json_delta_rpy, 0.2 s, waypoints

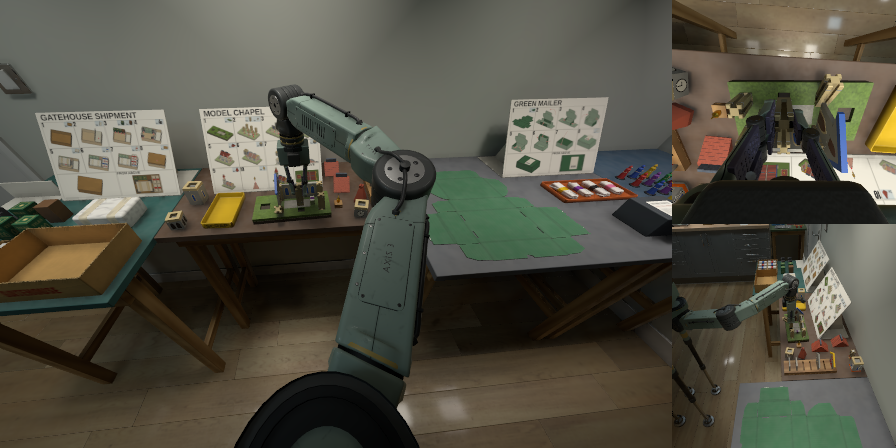R 841 58 950, 1 0 -100, -6 100 0, 21. Base. Head -5 43. Camera 239 -7 1346, 73 -7 -68, -9 -100 0

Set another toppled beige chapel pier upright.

{"arm": {"position": {"x": 1.1, "y": -0.4, "z": -1.7}, "rotation": {"roll": -0.3, "pitch": 0.2, "yaw": -0.1}, "grip": 0.00}, "base": {"forward": 0.1, "left": 0.0, "turn_left": 0.0}}
